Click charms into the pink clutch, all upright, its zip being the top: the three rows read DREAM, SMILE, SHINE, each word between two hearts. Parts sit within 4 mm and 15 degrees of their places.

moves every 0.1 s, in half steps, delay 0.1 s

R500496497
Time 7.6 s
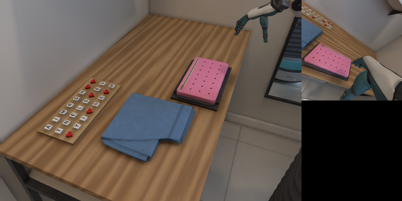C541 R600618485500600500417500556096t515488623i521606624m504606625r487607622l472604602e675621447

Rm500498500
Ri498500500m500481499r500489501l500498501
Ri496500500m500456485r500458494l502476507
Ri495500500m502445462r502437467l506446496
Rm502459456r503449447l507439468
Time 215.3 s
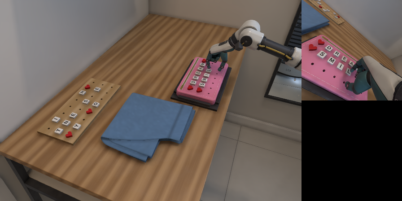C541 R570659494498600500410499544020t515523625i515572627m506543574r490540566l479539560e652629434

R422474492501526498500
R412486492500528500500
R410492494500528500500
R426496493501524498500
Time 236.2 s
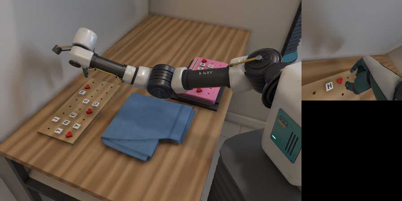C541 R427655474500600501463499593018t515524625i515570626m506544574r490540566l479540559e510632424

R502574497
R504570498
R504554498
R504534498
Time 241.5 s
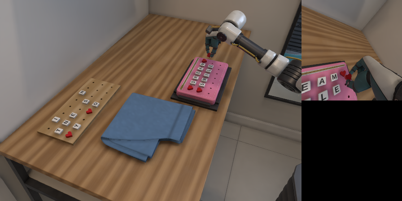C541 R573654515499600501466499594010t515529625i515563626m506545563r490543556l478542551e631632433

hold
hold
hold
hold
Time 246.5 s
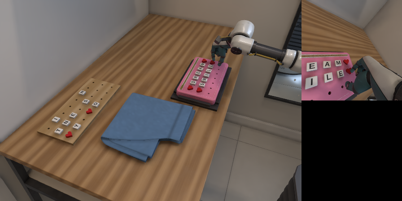C541 R577662508500600501461499592018t515524624i515570625m507544574r490540566l479539559e652626435

R502536497
R504536495
hold
hold
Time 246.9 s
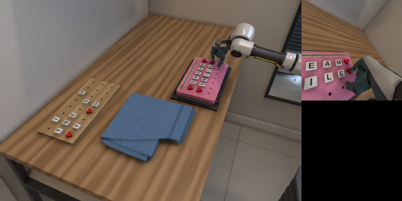C541 R577664509498600504461495592017t515524624i515569624m507544574r490540566l479539559e651628435

R504500495i500502502
R502468494
R494454495495506496500
R480448493498512499500
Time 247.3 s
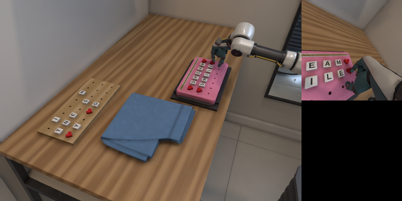C541 R577661509499600502461498592019t515524624i515571626m507544574r490540566l479539559e651626436

R465462487498520499500i500499499
R452474487500526500500
R442486487500530500500
R437494488500534500500
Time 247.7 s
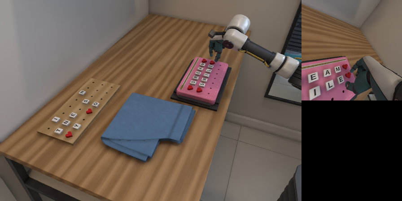C541 R571655507499600501472499596018t515524624i515570626m507544574r490540566l479539559e636634433

R433496486500536500500
R433496486501536498500
R439496488501532498500
R447496488501530498500
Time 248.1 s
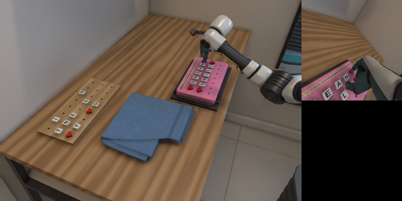C541 R558655506499600501495499600018t515524624i515570625m507544574r490540566l479539559e610638425

R460498490501524498500
R470496493500518500500
R484496495
R495496496
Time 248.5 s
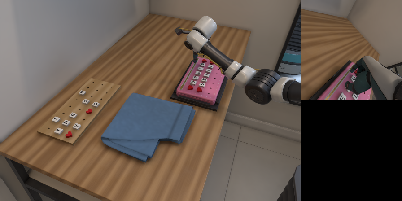C541 R549655504501600500512499599018t515524624i515570625m507544574r490540566l479539559e595632420

hold
hold
hold
B501500503
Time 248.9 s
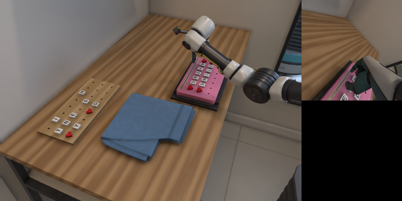C541 R548655504500600500514500599018t515524624i515570625m507544574r490540566l479539559e594632419

B505501514
B511503528
B517504543
R494498495501500498500 B522506555
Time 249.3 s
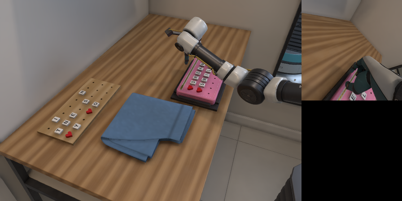C541 R535655499500600500508500600018t515524624i515570625m507544574r490540566l479539559e587632418

B526507565
B528507570
B528508573
B528508573
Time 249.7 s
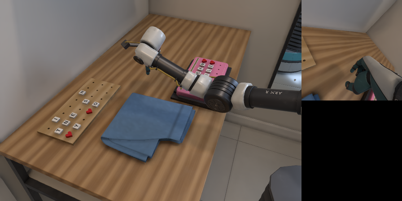C541 R482655473500600501486499599018t515524624i515570625m507544574r490540566l479539559e549632403

B526508568
B524506561
B520505551
B515504539
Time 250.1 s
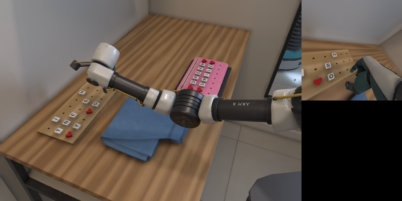C541 R448655445500600501469499595018t515524624i515570625m507544574r490540566l479539559e529632390

B509502523
B503501509
hold
hold
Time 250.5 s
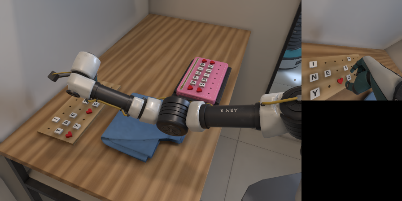C541 R437655434500600501464499593018t515524624i515570625m507544574r490540566l479539559e518632382

hold
hold
hold
hold
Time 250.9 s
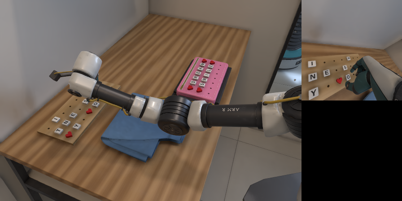C541 R437655434500600501464499593018t515524624i515570625m507544574r490540566l479539559e518632382

hold
hold
hold
R502498497
R502516497
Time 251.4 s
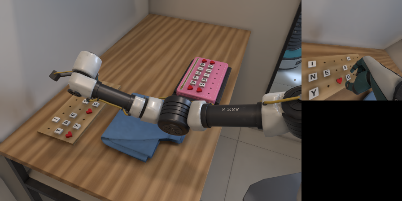C541 R437655434500600501464499593018t515524624i515570625m507544574r490540566l479539559e518632382

R501534496
R501546496
R501546496
R502548497
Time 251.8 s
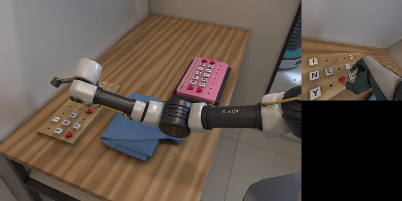C541 R437662434500600501464499593018t515524624i515570625m507544574r490540566l479539559e519634382

R502546497
R504536498
R504528498
R503514500
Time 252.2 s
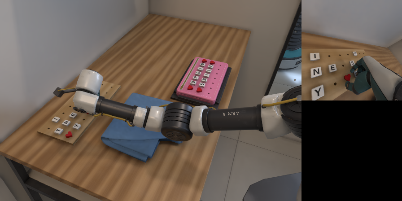C541 R437671433500600501464499593018t515524624i515570625m507544574r490540566l479539559e520637381

R504506498
hold
hold
hold
R503496500t500505500i500495500
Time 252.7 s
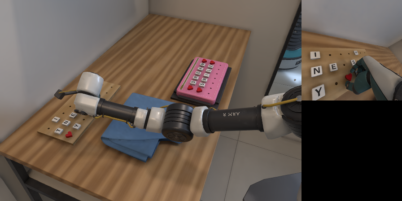C541 R437673433500600501464499593018t515524624i515570625m507544574r490540566l479539559e521638381

R504494501
R504496501i500495500
Rt500505500i500495500
Ri500495500
R504498498t500501500i500499500
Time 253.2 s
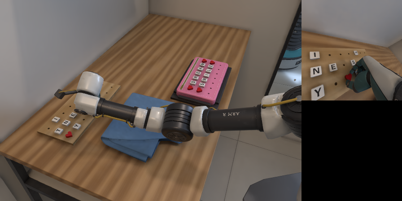C541 R437673434500600501464499593010t515529625i515565626m507544574r490540566l479539559e521638381

Rt500504498i501495498r500500499
R504496498t500509497i501491497m500500497r500500497l500500498
R504488498l501500497
R504478498m500500497r500500497
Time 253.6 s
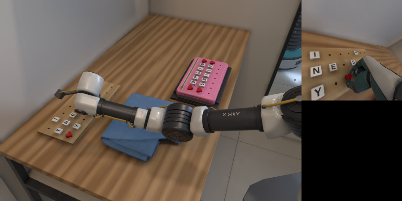C541 R437673434500600501464499593009t515529624i515563625m507544572r490540564l479539558e521638381

R503462500m500500497r500500497l501501497
R503452500502498501500t501508498m500500497r500500497
R509444504502492501500m500500497r500500497l500500498
R517442510500488500500m500500497r500500497l500500498
